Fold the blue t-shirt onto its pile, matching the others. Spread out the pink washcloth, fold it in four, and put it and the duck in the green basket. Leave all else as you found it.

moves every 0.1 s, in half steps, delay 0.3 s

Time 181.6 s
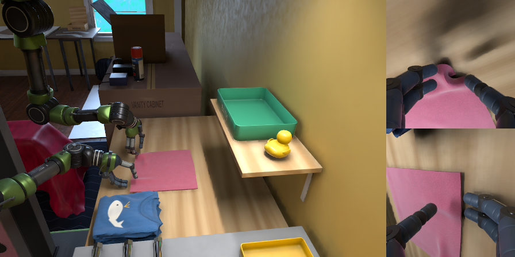C531 R439682455558581508421559485036t500473646i512526647m488526647e364627369 L439678504507600500538497593036t500527646i512474647m488474647e343629501

R495464495496500526500 L507476509501528504500
R499460496496500528500 L509478507501528504500
R508464497496500526500 L515480508502528502500
R521470497497500524500 L521486509500530502500
R529476498497500522500 L525492510499532504500
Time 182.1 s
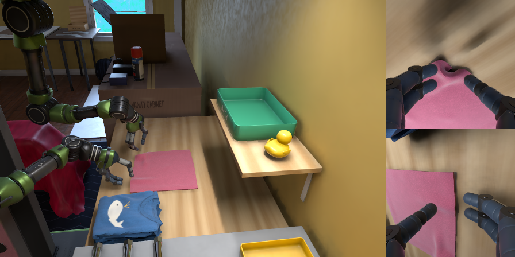C531 R435678454549587507414549485036t500473646i512526647m488526647e363627367 L440673506504600501556497583036t500527646i512474647m488474647e343629500

R531476498497500522500 L525494510499532504500
R531476498497500522500 L525492508499532504500
R529478498497500520500 L525492508500530502500
R520484499498500514500 L518494505
L506496503500510500500
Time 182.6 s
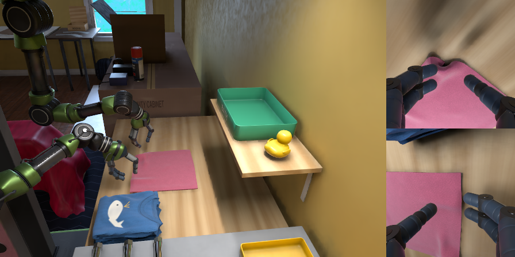C531 R440672453531595504407532484036t500473646i512526647m488526647e362628373 L445671508501600500574499567036t500527646i512474647m488474647e346629499

hold
hold
hold
L495502495500500502500
L491504493499500504500
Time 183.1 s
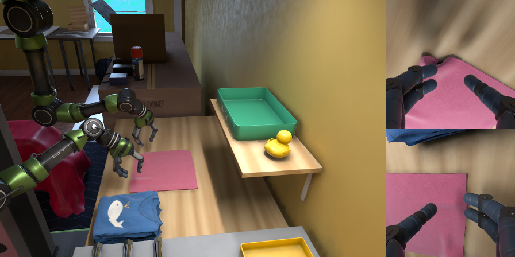C531 R444670453524597503404524483036t500473646i512526647m488526647e364629378 L448670509500600500581500558036t500527646i512474647m488474647e349630499

L482506487499500508500
L472510484498500512500
L463514478498500516500
L461518476497500518500
L461522476497500518500
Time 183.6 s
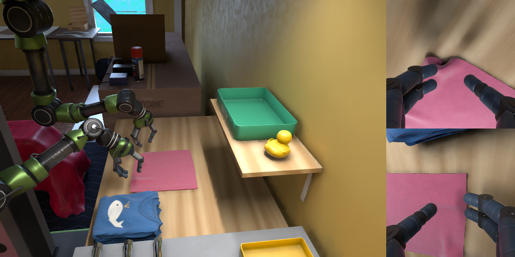C531 R444670453524597503404524483036t500473646i512526647m488526647e364629378 L446671507497600499581503558036t500527646i512474647m488474647e349630499

L463526478497500518500
L466528481498500516500
L474528484498500512500
L481524489
L489520494
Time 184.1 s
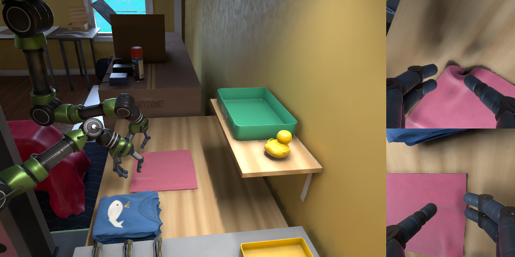C531 R444670453524597503404524483036t500473646i512526647m488526647e364629378 L438676502484599498580515558036t500527646i512474647m488474647e348630499

L494520497
L498524498
L498524498
L500522498
L498516498
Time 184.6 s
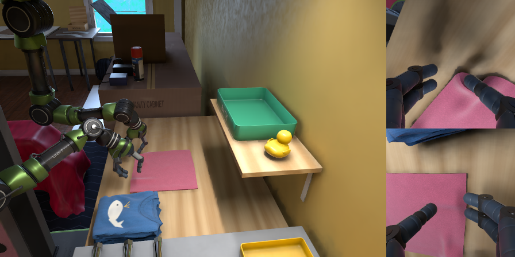C531 R443670453524597503404524483036t500473646i512526647m488526647e364629378 L435681500480598497579518558036t500527646i512474647m488474647e346629500

L500510500
L497504504
L492502511
L488502514
L484502516
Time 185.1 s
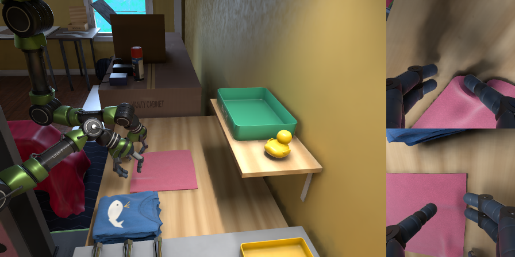C531 R444670453524597503404524483036t500473646i512526647m488526647e364629378 L435685500480598497579518558036t500527645i512474647m488474647e346629500

L480500515t500501500
L478500515
L478500513
L478500509t500501500
L483500506
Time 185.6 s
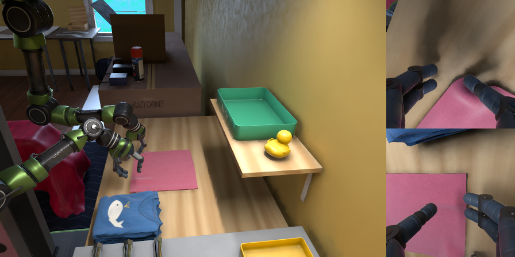C531 R444670453524597503404524483036t500473646i512526647m488526647e364629378 L432685503480598497579518558036t500526645i512474647m488474647e344629499

L488498502
L492490501
L494480501t500501501
L499464504
L503450507t500499500
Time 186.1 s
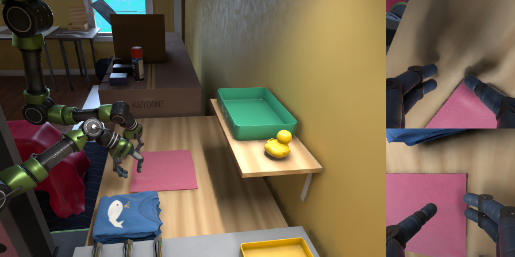C531 R443670453524597503404524483036t500473646i512526647m488526647e364629378 L429685505480598497579518558036t500527645i512474647m488474647e340629499

L509440507t500499500
L511440508
L509458505
L504478503
hold
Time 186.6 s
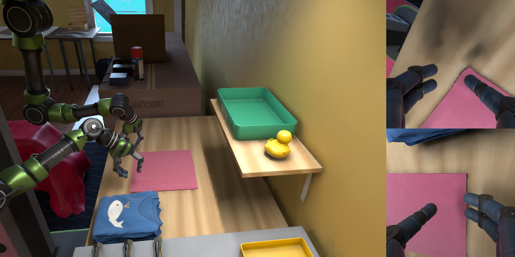C531 R443670453524597503404524483036t500473646i512526647m488526647e364629378 L430676506480598497579518558036t500527646i512474647m488474647e341629499

hold
hold
R502498498 L504500501
R508498499 L510500501
R520500499500502502500 L522498503500502498500
R532500501499504504500t500501500 L532496505500504498500
